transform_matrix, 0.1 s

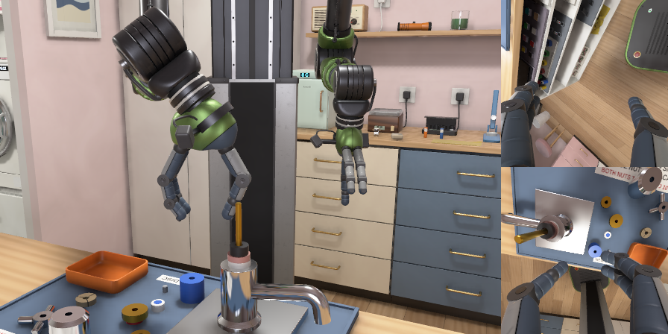R 608 -46 163, 0 -1 -100, -10 -99 1, 48, tips 0 -33 146, 12 32 147, -12 32 146. L 253 220 84, 44 0 -90, -90 0 -44, 126, tips 0 75 145, 12 -74 147, -12 -74 147. Base. Camera 1268 41 375, -97 -3 -22, -3 100 0
right matrix: 0.995 -0.100 -0.001 0.608 -0.100 -0.995 -0.007 -0.046 0.000 0.007 -1.000 0.163; gripper: 0.048; thumb: 0.000 -0.033 0.146; index: 0.012 0.032 0.147; middle: -0.012 0.032 0.146
left matrix: 0.000 -0.898 0.439 0.253 -1.000 -0.001 -0.002 0.220 0.002 -0.439 -0.898 0.084; gripper: 0.126; thumb: 0.000 0.075 0.145; index: 0.012 -0.074 0.147; middle: -0.012 -0.074 0.147
base: 0.000 0.000 0.000

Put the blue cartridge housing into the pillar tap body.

right matrix: 0.945 0.326 -0.001 0.592 0.326 -0.945 0.002 -0.060 0.000 -0.002 -1.000 0.110; index: 0.012 0.031 0.147; middle: -0.012 0.031 0.146
left matrix: 0.000 -0.899 0.438 0.254 -1.000 -0.001 -0.002 0.220 0.002 -0.438 -0.899 0.084
